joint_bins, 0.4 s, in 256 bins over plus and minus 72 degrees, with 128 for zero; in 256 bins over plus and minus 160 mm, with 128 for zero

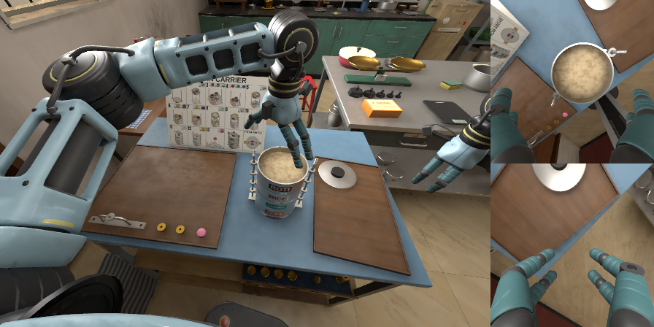R joints 99 52 -100 69 -84 89 -125, 563 -374 174, 0 0 -100, 79 -62 0, 49, tips 19 -32 131, 19 33 131, -19 32 131, -19 -32 131. L joints 105 21 -88 85 -77 98 -60, 485 43 270, 1 0 -100, -57 -82 -1, 112, tips 19 86 119, 19 -86 119, -19 -86 119, -19 87 119. Torso joints 663. Base. Head 16 48. Camera 130 19 582, 64 18 -75, 27 -96 0

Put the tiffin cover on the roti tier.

128 128 128 128 128 128 128 111 128 128 128 128 128 128 128 128 128 128 128 128 129 163 131 151 129 134 117 255 128 128 128 128 128 128 128 128 128 128 128 128 128 128 128 128 128 128
